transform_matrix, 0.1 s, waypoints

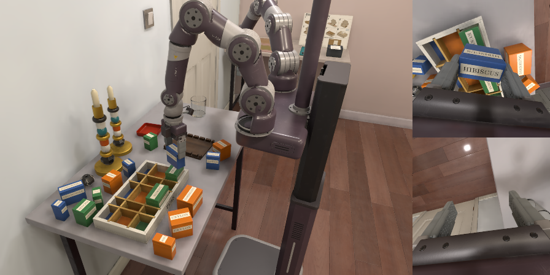R 353 -546 239, 0 0 -100, 0 100 0, 94. L 337 249 180, 0 0 -100, -91 41 0, 71. Base. Camera -157 1041 813, 36 -77 -53, -91 -42 1
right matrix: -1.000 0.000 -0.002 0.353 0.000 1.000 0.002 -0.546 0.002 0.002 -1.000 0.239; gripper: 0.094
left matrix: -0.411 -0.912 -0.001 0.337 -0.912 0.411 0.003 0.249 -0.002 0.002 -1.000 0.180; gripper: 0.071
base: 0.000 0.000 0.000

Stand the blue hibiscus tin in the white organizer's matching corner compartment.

right matrix: -1.000 0.000 -0.001 0.353 0.000 1.000 0.001 -0.546 0.001 0.001 -1.000 0.239
left matrix: -0.913 -0.408 0.000 0.440 -0.408 0.913 0.003 0.246 -0.001 0.002 -1.000 0.162; gripper: 0.061
base: 0.000 -0.001 0.000
